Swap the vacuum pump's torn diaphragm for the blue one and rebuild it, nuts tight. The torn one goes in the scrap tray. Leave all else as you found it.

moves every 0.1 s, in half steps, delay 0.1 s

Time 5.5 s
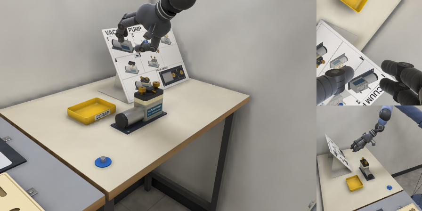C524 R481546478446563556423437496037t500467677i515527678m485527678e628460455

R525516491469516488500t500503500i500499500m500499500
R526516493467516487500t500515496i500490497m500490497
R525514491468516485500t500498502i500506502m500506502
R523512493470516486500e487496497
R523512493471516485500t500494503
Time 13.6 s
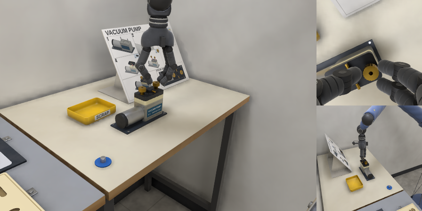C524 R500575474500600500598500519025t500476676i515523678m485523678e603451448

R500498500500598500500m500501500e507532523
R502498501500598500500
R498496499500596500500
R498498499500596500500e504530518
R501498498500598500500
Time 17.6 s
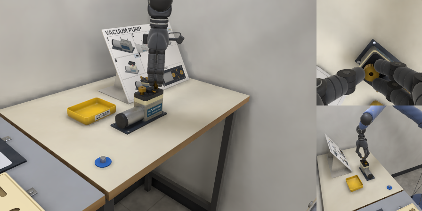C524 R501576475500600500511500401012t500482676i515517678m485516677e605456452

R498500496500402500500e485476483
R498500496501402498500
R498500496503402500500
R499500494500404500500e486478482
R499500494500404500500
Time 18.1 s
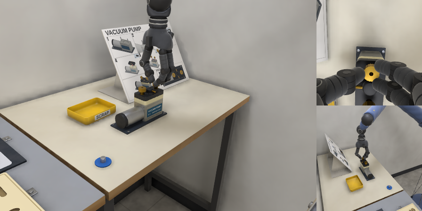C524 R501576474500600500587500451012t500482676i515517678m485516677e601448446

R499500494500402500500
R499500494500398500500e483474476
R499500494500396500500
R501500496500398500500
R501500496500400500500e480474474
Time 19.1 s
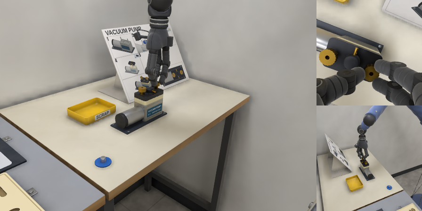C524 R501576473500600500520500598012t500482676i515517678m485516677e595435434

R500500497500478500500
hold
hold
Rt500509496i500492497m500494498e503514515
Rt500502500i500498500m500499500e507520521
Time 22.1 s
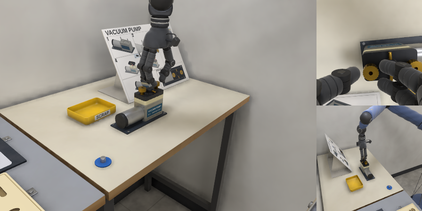C524 R502575475500600500415500448027t500475676i515524678m485524678e609472461

R501498493500588500500e501518508
R499500494500586500500e500496497
R499498494500586500500e497492495
R499498494500586500500t500502500i500498500m500498500
R499500494499586502500t500504499i500496499m500497499e501522511
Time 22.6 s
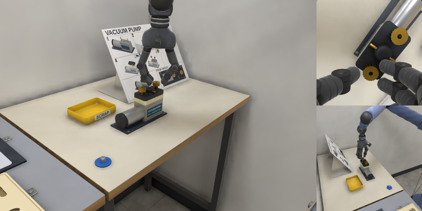C524 R502575474500600500404500529027t500475676i515524678m485524678e609473461

R498500496499586502500t500501500i500498500m500498500
R498500496500568500500t500503499i500497499m500498499e496498499
R498500496500534500500t500501501i500498500m500499501e495482491
Rt500503501i500495500m500496501
Rt500503501
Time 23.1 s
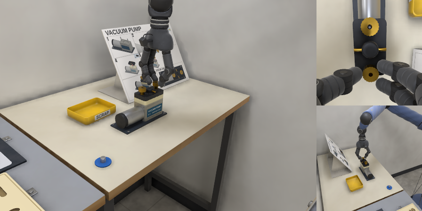C524 R501576473500600500429500570020t500478677i515520678m485521678e609472461

R501500498500482500500t500505500i500496500m500495500e498496499
R503500500500444500500t500503499i500499500m500497499
R501498498501416498500t500508496i500495498m500494497
R500496500503406500500t500514494i500490496m500490496e496482489
R498496499500406500500t500517492i500486494m500488495
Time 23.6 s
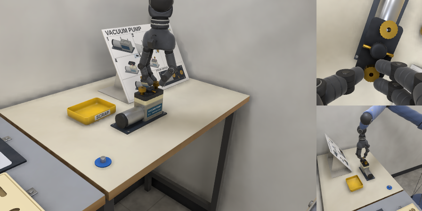C524 R502576474500600500402500522014t500481676i515518678m485517677e608468459

R498496499500406500500t500516493m500490496e493480489
R498496499500406500500t500516493i500486495m500489496
R498496499500406500500
R498496499500404500500e493478487
R497496498503402500500
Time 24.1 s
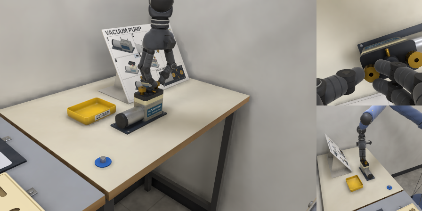C524 R502576475500600499423499437013t500482676i515517678m485516677e607461455

R497496498503402500500
R497496498500402500500e488478486
R497496498500402500500
R497496498500402500500e488476483
R498496496500402500500
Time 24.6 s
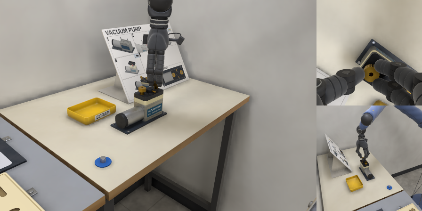C524 R501576475500600500506500400012t500482676i515517678m485516677e604454450

R498496496502402501500e485476480
R498496496502404501500
R498496496500402500500
R498496496501400498500e479474478
R498496493503400500500
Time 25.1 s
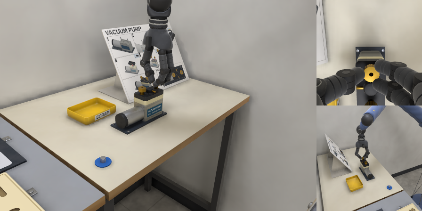C524 R500576475500600500584500446012t500482676i515517678m485516677e600446444

R499498494500400500500e481472475
R499498494500398500500
R499498494500398500500
R501498496500400500500e478474473
R501498496500402500500
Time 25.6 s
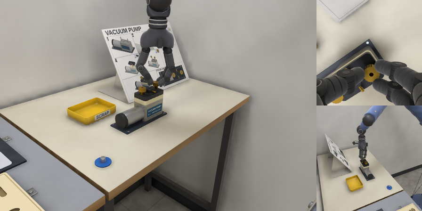C524 R501576474500600500592500539012t500482676i515517678m485516677e595437436

R501496496502404501500e492492491
R501498496500406500500e502506504
R502498497500406500500e501508506
R501498496500406500500e501506506
R501498496500428500500e499506507
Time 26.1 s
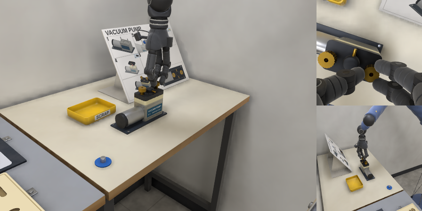C524 R501576473500600500525500597012t500482676i515517678m485516677e595435434

R500498497500466500500
Ri500485494m500490497
hold
hold
R500496497t500508497i500492497m500495498e501512511
Rt500501500i500500501m500500499e505516517
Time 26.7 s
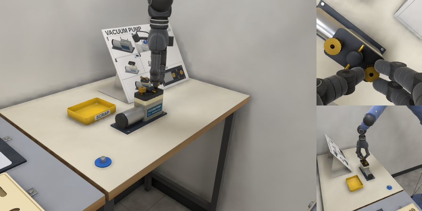C524 R501576473500600500510500599013t500482676i515517678m485516678e595436434

R498496496t500498500i500501500m500501500e506518518
R498494496500508500500t500498500i500503500m500503500e510524523
R497494498500544500500t500496499i500503499m500503500e516538535
R496494499500582500500i500503500m500503500
R497496498500598500500t500498500m500502500
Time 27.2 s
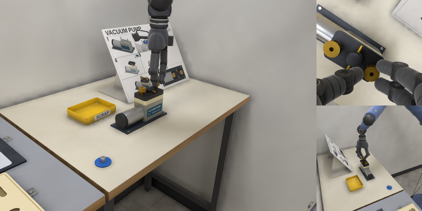C524 R501575473499600500533500594020t500478676i515521678m485520678e600442441

R497496498500598500500i500502500m500502500
R498496499500598500500t500499501i500502500m500502500
R498496499500598500500t500498501
R498498499500596500500e503532522
R498498499500596500500m500501500
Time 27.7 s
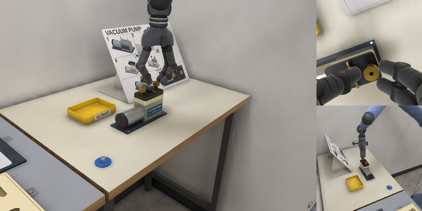C524 R500575474499600500596501528025t500476676i515524678m485523678e603451448

R500498500500598500500
R500498500500598500500e501532521
R500498500500598500500
R500496500500598500500
R503496500500598500500e501530518
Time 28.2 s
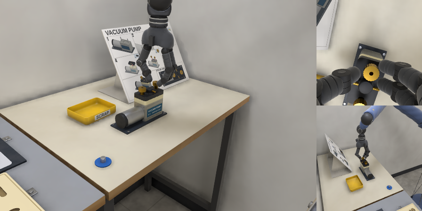C524 R501575475499600500579501439026t500475677i515524678m485524678e606459454

R502498497498596499500
R500496497500596500500
R501498498500598500500e503528515
R502498497500598500500
R502498497500596500500
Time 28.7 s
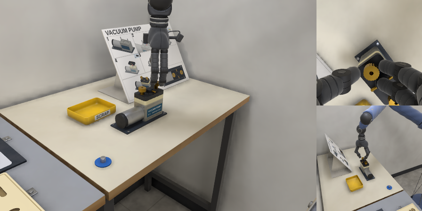C524 R501575475500600500497500400026t500475677i515524678m485524678e608466458

R502498497500596500500e502528514
R501496496500594500500
R501496496500592500500e501522511
R501498496500592500500
R501498496499592502500e503522510
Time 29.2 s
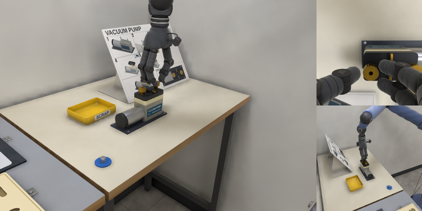C524 R502575475500600501420500440026t500475677i515524678m485524678e609472461

R499500494499588502500
R501498493500586500500e497496498
R499500494500586500500e494488495
R499496494500586500500t500501500i500499500m500498500
R499500494500586500500t500504499i500497499m500497499
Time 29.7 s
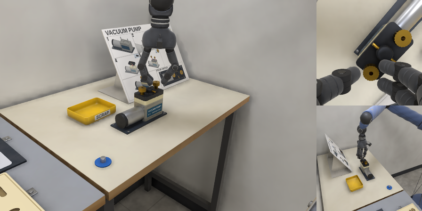C524 R502575474500600500402500521026t500475677i515524678m485524678e609472461

R498500496499586502500t500501500i500499500m500499500e499518507
R498500496499568502500t500504499i500497499m500498499e500496497
R499498494500534500500t500502500i500498500m500499500e496484492
Rt500504500i500496500m500496500
Rt500504501i500496501m500497501
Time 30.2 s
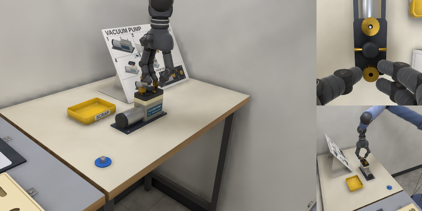C524 R502576473500600500429500570020t500479676i515521678m485521677e609472461

R500500500500482500500i500496501m500501501
R502500501500444500500t500499500i500496500e497488495
R500498500500416500500t500507497i500496498m500495498
R500496500502406501500t500514494i500491496m500490497
R501496498503406500500t500519492i500488495m500486495e497482490
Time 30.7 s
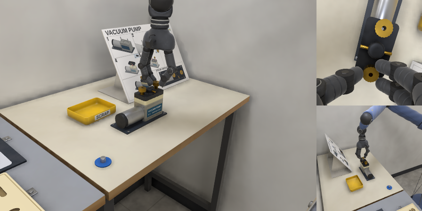C524 R502576474500600500405500531016t500480677i515517678m485519677e609468459

R500496500501406498500m500489496
R497496500500406500500i500489496m500488496e491478488
R497496500500406500500t500517493
R497494500501404498500
R496496499501402498500e488478486
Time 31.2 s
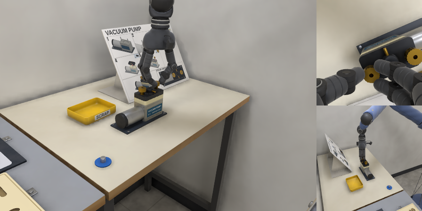C524 R502576474500600500417500444013t500482676i515516677m485518677e607462456

R496496499502402501500
R496496499502402501500e490474484
R494496498500402500500
R495496496501402498500
R495496496503402500500e485474480
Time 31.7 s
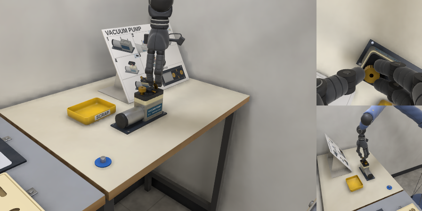C524 R501576475500600500496500400012t500482676i515516677m485518677e604454451

R495496493502402501500
R497496495500402500500e486474479
R497496495500402500500
R496496492500402500500
R498496493502400501500e481472475
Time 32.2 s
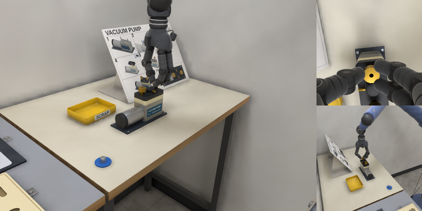C524 R501576475500600500579500438013t500482676i515516678m485518677e600446444

R498496493502398501500
R499496492500398500500
R501498493500398500500
R501498493500400500500e479472471
R501498493502402501500
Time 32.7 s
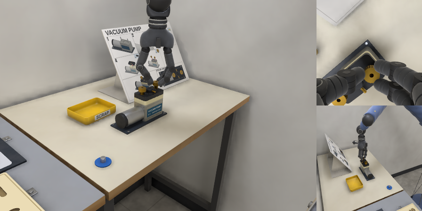C524 R500576474500600500595500531012t500482676i515516678m485518677e595437436

R502498494502404501500e490492490
R502498494500406500500e501506506
R504498495500406500500e501508508
R504498495500406500500e501506506
R502498497500430500500e501508506
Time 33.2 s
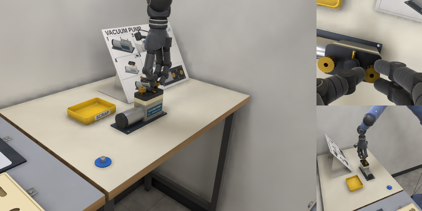C524 R501576473500600500533500594012t500482676i515516678m485518678e594435434

R501498498500468500500
R500498497500492500500
Rt500515494i500490497m500489496
Rt500513494i500491497
Rt500507497i500496498m500495498e500510510
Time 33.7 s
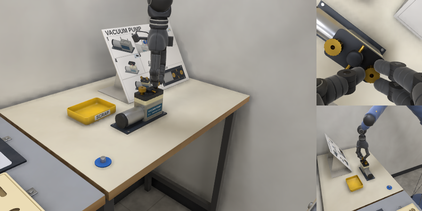C524 R501576473500600500511500599013t500482676i515517678m485518678e595435434

R500496497t500501500i500499500m500499500e505514517
Rt500499500i500501500m500501500e506518518
R500494497t500498500i500502500m500503500e506518518
R500494497500524500500t500497500i500504500m500504500e514532531
R498494499500566500500t500495500i500505500m500505500
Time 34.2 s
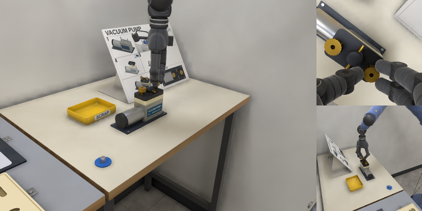C524 R501575473500600500518500598019t500479677i515520678m485522678e598439438

R498496499500592500500i500506500
R497496498500598500500i500504500m500501500
R497496498500598500500i500501500
R497498498500598500500t500499500
R497498500500598500500
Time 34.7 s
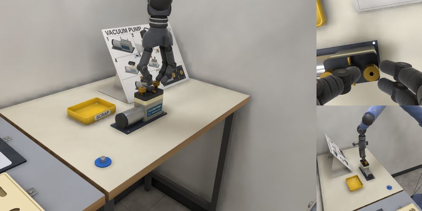C524 R500575474499600500589500546027t500475677i515524678m485524678e602449446

R500498500500598500500e503532522
R500496500500596500500
R498496499500596500500
R500498500500598500500
R500498500500598500500e502530520
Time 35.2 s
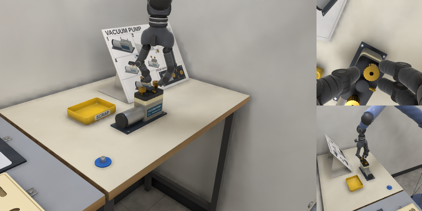C524 R500575474499600500589501455027t500474677i515524678m485524678e605457452

R501496498500598500500
R501496496500598500500
R501498498500598500500e503528515
R503498500500596500500
R502498497500596500500
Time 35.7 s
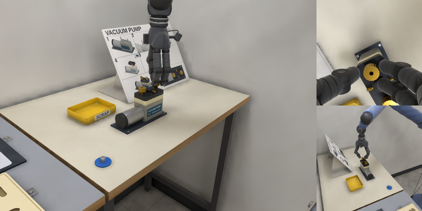C524 R501575475500600500517501401027t500474677i515524678m485524678e607464457

R502498497500598500500e503528515
R502498497500596500500
R501496496499594502500
R501498496499594502500e501524511
R502498497500594500500
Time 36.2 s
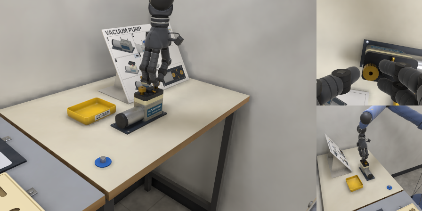C524 R502575475499600500431500427027t500474677i515524678m485524678e609470460

R501496496500592500500
R501498496500588500500e500522510
R499500494500586500500e496504502
R499498494500586500500e494490495
R499498494499586502500
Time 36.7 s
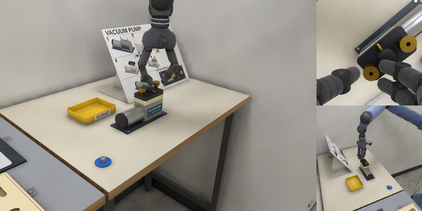C524 R502576474500600501400500504027t500474677i515524678m485524678e609472461

R499498494499586502500t500502499i500499500m500499500e499516507
R501500496500586500500t500508498i500495499m500495499
R497498495500582500500t500502500i500499500m500499500e498508503
R497500495500552500500t500506499i500495499m500496499e498492496
R498498496500518500500t500498501i500496501m500496501e496484492
